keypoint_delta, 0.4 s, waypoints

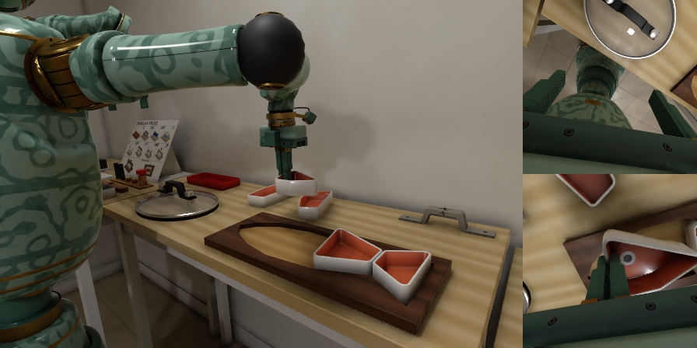R 46 173 712, 1 100 -1, 69 -1 -72, 4. L -377 -22 876, 0 100 0, 92 0 -39, 110. Base. Camera 309, -2 23 97, 100 7 0

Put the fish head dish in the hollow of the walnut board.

R450525495512499502485499499 L500500500500500499500500499 B500500500
